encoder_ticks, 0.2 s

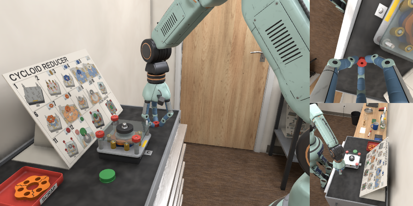R joints 36 25 101 4 50 -32, 396 -294 1008, -1 0 -100, 99 -12 -1, 18, tips 0 -16 146, 16 9 146, -15 8 145. Torso joints 304. Base. Camera 222 431 1380, 22 -90 -37, -97 -24 0
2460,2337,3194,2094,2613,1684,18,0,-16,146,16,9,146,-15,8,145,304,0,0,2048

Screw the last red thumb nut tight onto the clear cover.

2448,2299,3182,2089,2662,1451,3,0,4,134,-11,-7,127,10,-5,128,304,0,0,2048
